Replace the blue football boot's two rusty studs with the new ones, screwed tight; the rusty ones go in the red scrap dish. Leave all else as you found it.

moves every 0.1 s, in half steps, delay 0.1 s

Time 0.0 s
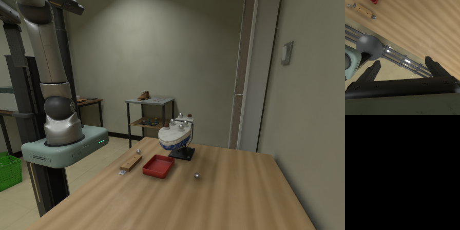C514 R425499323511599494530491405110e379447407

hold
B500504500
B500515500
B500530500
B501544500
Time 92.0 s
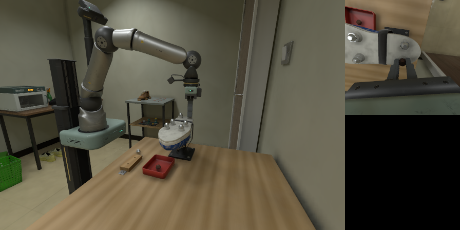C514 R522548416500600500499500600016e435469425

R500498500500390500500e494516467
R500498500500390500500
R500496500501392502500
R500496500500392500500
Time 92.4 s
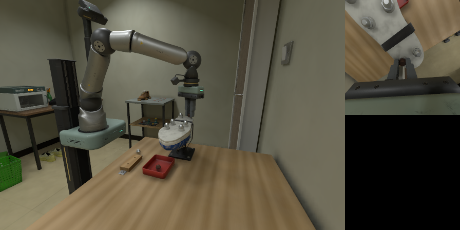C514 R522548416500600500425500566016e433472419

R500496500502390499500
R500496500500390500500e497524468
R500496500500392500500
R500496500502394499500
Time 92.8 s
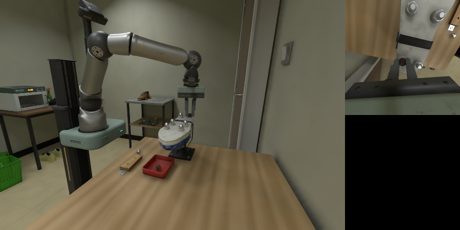C514 R522548416500600500401500489016e433476413

R500496500500410500500
R500496500500432500500
R500496500500462500500
R500496500500486500500
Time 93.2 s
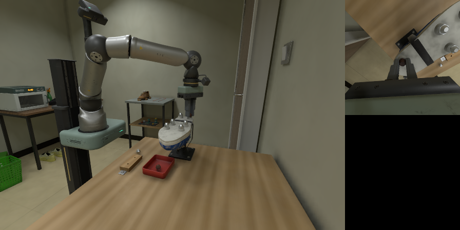C514 R522548416500600500424500435016e433480408

hold
hold
R500500500500500500500
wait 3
R500498500500504500511
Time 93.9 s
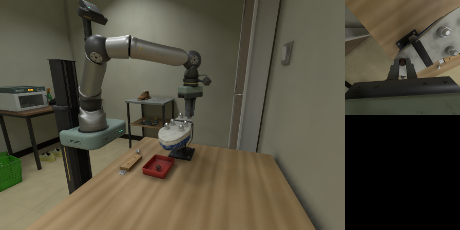C514 R522548416500600500426500432016e433481408

R500496500500516500500
R500496500500550500500
R500500500500584500500
R500500500500600500500
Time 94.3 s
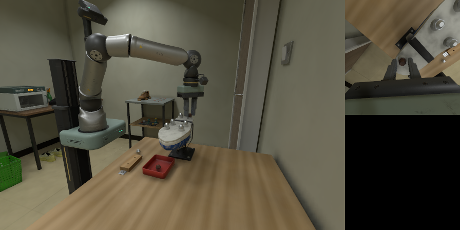C514 R522547416500600500411500454027e433479409

R497500500500602500500e502482523
R498500501500602500500
R500502500501602502500
R501500502500602500500
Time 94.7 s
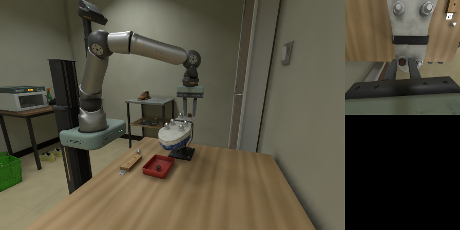C514 R522548416500600500405500530027e433475415

R500500500500602500500
R500500500500602500500e503486522
R500500500500602500500
R499500498500602500500
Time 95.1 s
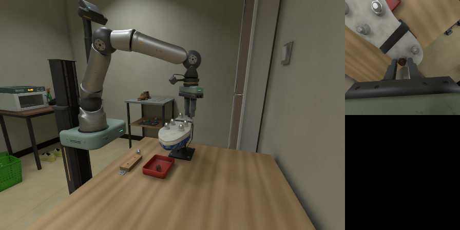C514 R522548416500600500453500589027e434471421

R500500500500604500500
R500502500501602502500
R500500500501602502500e507494520
R500500500500602500500
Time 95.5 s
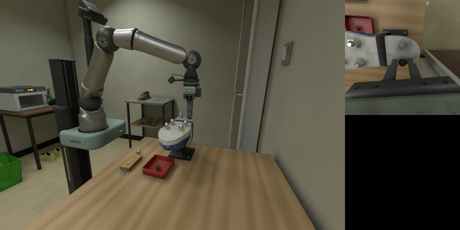C514 R522548416500600500530500595027e435468427

R500500500500602500500
R501500502500602500500
R500500500498602501500
R500500500498602501500e505496518
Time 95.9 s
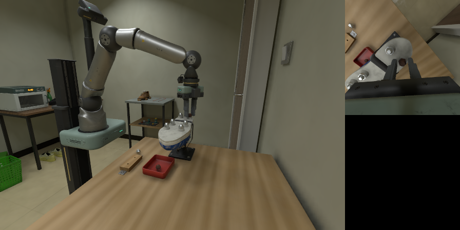C514 R522548416500600500588500547027e436466432

R500500500500600500500
R499502498500586500500
R501500502500566500500
R500500500500536500500
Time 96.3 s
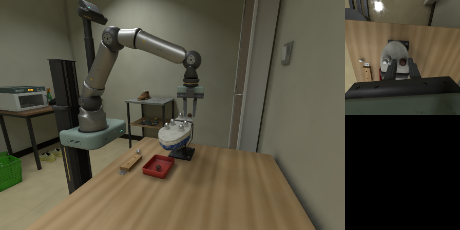C514 R522548416500600500598500479027e437466436

hold
R500500500
R500500500500500500473
R500500500
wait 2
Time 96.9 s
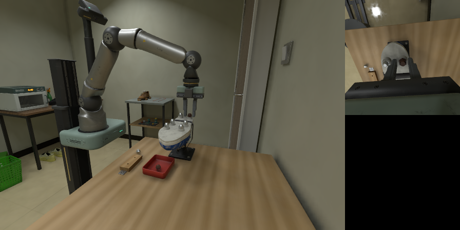C514 R522548416500600500595500469027e438465438

hold
hold
R500500500500492500500
R500500500500458500500
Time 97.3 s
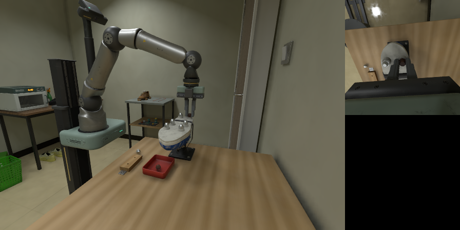C514 R522548416500600500595500470016e438465438

R500500500500420500500
R500500500500402500500
R500498500500400500500e490504475
R498498501502400499500
